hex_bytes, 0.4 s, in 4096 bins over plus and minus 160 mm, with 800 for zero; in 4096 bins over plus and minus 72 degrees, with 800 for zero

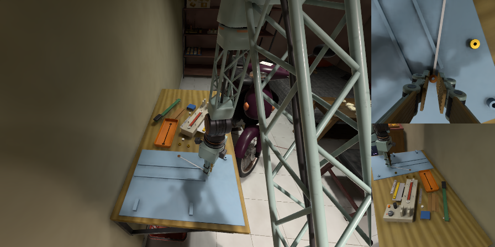R 121 717 412, 0 100 0, 57 0 82, 17. Camera 760, 0 68 74, 100 0 0

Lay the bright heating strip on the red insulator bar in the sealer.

95A9085A07EA7FF94DFFF
